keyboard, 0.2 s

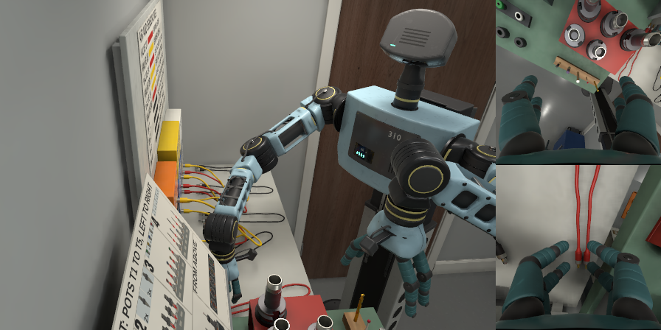R -20 790 681, 6 100 -4, 41 -6 -91, 25, tips 19 -21 131, 19 20 131, -19 21 131, -19 -21 131. L 258 472 458, 0 100 0, -60 0 80, 112, tips 19 66 131, 19 -66 131, -19 -66 131, -19 66 131. Base. Camera 1646, 3 49 87, 100 -5 0

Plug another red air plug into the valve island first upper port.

R> d14 f15 w11 i2 e1 j2
